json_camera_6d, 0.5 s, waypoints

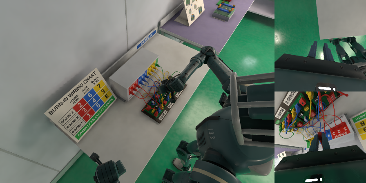R 151 -20 1025, -27 7 96, -88 38 -28, 13. L -105 362 675, -6 51 86, 82 -46 33, 22. Base. Camera 1055, 1 -57 -82
{"right": {"position": [0.151, -0.020, 1.025], "rotation": [0.385, 0.922, 0.043, -0.882, 0.381, -0.277], "gripper": 0.013}, "left": {"position": [-0.105, 0.362, 0.675], "rotation": [-0.565, -0.726, 0.393, 0.823, -0.463, 0.329], "gripper": 0.022}, "base": [0.000, 0.000, 0.000]}

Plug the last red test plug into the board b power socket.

{"right": {"position": [0.214, 0.045, 1.108], "rotation": [0.342, 0.868, 0.359, -0.821, 0.462, -0.335], "gripper": 0.000}, "left": {"position": [-0.105, 0.362, 0.675], "rotation": [-0.565, -0.726, 0.393, 0.823, -0.462, 0.330], "gripper": 0.022}, "base": [0.000, 0.000, 0.000]}
